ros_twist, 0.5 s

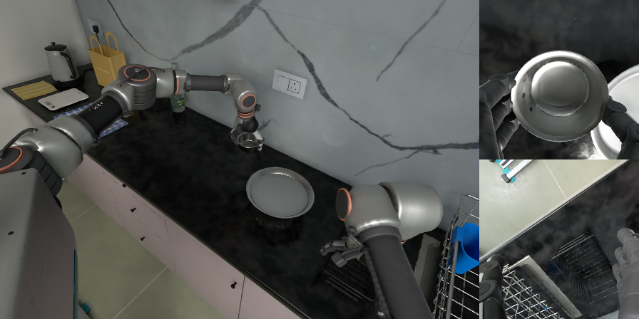R 649 -105 272, 0 0 -100, 0 100 0, 126, tips 0 -75 145, 23 74 147, 0 74 147, -23 74 147. L 697 509 179, 19 12 -97, 50 -86 0, 84, tips 0 54 145, 23 -46 146, 0 -48 146, -23 -40 146. Camera 284 -234 817, 35 67 -65, 91 -41 6

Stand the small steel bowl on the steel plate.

right_twist: {linear: {x: 0.061, y: 0.234, z: 0.000}, angular: {x: 0.00, y: 0.00, z: 0.37}}
right_gripper: {position: 0.126}
right_thumb: {thumb_x: 0.000, thumb_y: 0.000, thumb_z: 0.000}
right_index: {index_x: 0.000, index_y: 0.000, index_z: 0.000}
right_middle: {middle_x: 0.000, middle_y: 0.000, middle_z: 0.000}
right_ring: {ring_x: 0.000, ring_y: 0.000, ring_z: 0.000}
left_twist: {linear: {x: -0.162, y: 0.274, z: 0.000}, angular: {x: 0.00, y: 0.00, z: 0.37}}
left_gripper: {position: 0.069}
left_thumb: {thumb_x: 0.000, thumb_y: 0.000, thumb_z: 0.000}
left_index: {index_x: 0.000, index_y: 0.000, index_z: 0.000}
left_middle: {middle_x: 0.000, middle_y: 0.000, middle_z: 0.000}
left_ring: {ring_x: 0.000, ring_y: 0.000, ring_z: 0.000}
